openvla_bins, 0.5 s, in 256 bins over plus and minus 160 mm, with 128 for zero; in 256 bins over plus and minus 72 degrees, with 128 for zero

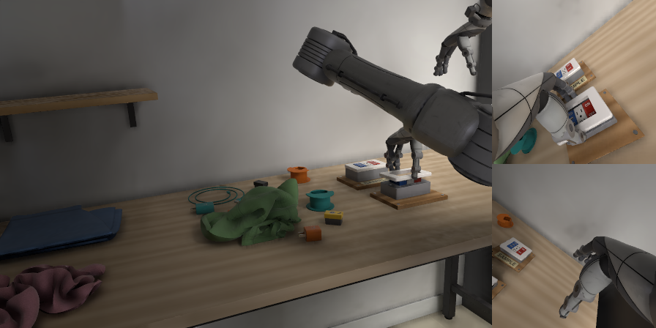R 635 -282 1216, 7 96 25, -36 -21 91, 104, tips 9 -10 133, 25 112 135, 7 113 135, -11 113 131. L 460 20 1159, 7 97 23, 33 19 -93, 72, tips 11 -5 134, 26 -93 136, 7 -93 135, -11 -46 60. Base. Camera 427, -7 -96 -25

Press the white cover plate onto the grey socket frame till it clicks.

128 128 128 128 128 128 255 128 128 128 128 128 128 128 128 128 128 128 128 128 133 128 124 128 127 142 128 128 128 128 128 128 128 128 128 128 128 128 128 128 128
